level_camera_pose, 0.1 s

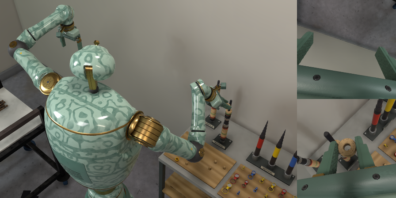R 371 1186 1189, 74 66 16, 22 -2 -97, 30. L -425 1058 1504, 0 100 0, -84 0 54, 110. Base. Camera 1536, -1 69 72, 100 1 0
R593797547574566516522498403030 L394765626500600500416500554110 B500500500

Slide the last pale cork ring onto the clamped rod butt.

R597791554574565516522499403021
